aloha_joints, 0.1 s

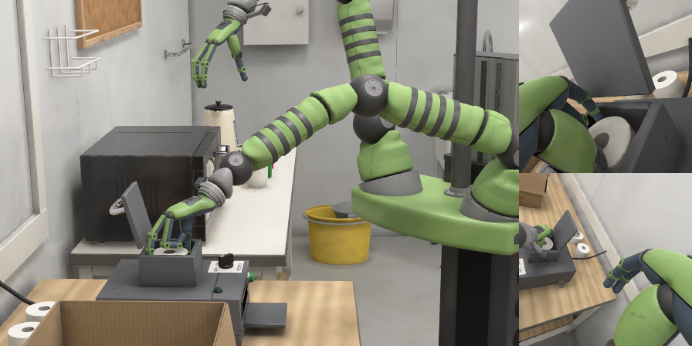R joints 6 -10 7 105 -21 49 3, 514 -348 489, 0 0 -100, 100 0 0, 118, tips 15 -28 141, 23 110 144, 6 110 144. L joints -48 80 -48 59 -16 13 55, 861 -113 151, 32 0 -95, -95 0 -32, 63, tips 15 14 143, 15 -95 144, 7 -34 81. Torso joints 518. Camera 1889 1363 780, -64 -73 -24, -75 66 -2
[-0.832, 1.394, -0.837, 1.036, -0.273, 0.218, 0.967, 0.53, 0.015, 0.014, 0.143, 0.015, -0.095, 0.144, 0.007, -0.034, 0.081, 0.107, -0.173, 0.125, 1.830, -0.363, 0.848, 0.056, 1.00, 0.015, -0.028, 0.141, 0.023, 0.110, 0.144, 0.006, 0.110, 0.144, 0.518]

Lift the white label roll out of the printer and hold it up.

[-0.833, 1.397, -0.839, 1.037, -0.272, 0.216, 0.969, 0.53, 0.015, 0.013, 0.144, 0.015, -0.095, 0.144, 0.007, -0.034, 0.080, 0.107, -0.173, 0.125, 1.831, -0.363, 0.848, 0.056, 1.00, 0.015, -0.028, 0.141, 0.023, 0.110, 0.144, 0.006, 0.110, 0.144, 0.519]
